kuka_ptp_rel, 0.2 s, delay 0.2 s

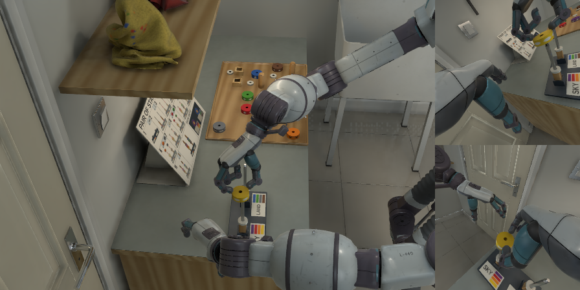R joints 68 2 -57 89 34 -70 49, 690 315 213, -11 37 -92, 92 40 5, 23, tips 24 28 134, 25 87 136, 9 56 80. L joints 65 64 -55 74 118 -48 -61, 766 485 150, 18 -18 -97, -67 70 -25, 119, tips 22 14 152, 30 -130 154, 6 -130 154. Torso joints 525. Base. Camera 598 1230 1225, 12 -73 -67, -99 -13 -4

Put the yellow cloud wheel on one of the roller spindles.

R: PTP_REL {A1 -0.89, A2 0.01, A3 -0.41, A4 -0.64, A5 -0.66, A6 1.13, A7 -0.27}
R: GRIP(8.5)
L: PTP_REL {A1 -0.07, A2 -0.03, A3 0.08, A4 -0.19, A5 0.17, A6 -0.09, A7 -0.23}
